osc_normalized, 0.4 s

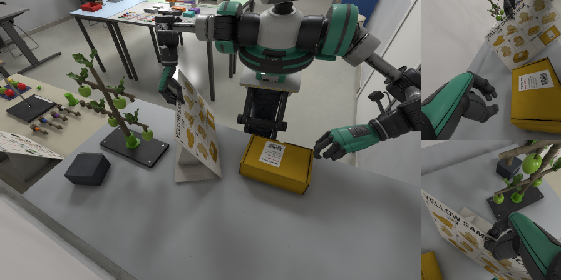R 386 -305 1026, 9 59 -80, 49 -73 -48, 0, tips 17 40 123, 21 52 125, 7 50 124, -12 47 121, -28 51 109. L 486 204 1000, 9 -25 -96, -32 91 -26, 12, tips 15 -33 124, 24 -61 125, 7 -61 125, -10 -40 66, -22 -39 60. Base. Camera 924 22 1497, -61 -25 -75, -31 95 -6

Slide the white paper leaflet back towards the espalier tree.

[-0.158, -0.164, 0.000, 0.007, 0.002, 0.379, 1.00, 0.000, 0.000, 0.000, 0.000, 0.000, 0.000, 0.000, 0.000, 0.000, 0.000, 0.000, 0.000, 0.000, 0.000, 0.000, 0.000, 0.000, 0.000, 0.000, 0.000, 0.000, 0.74, 0.000, 0.000, 0.000, 0.000, 0.000, 0.000, 0.000, 0.000, 0.000, 0.000, 0.000, 0.000, 0.000, 0.000, 0.000, 0.000, 0.000, 0.000]
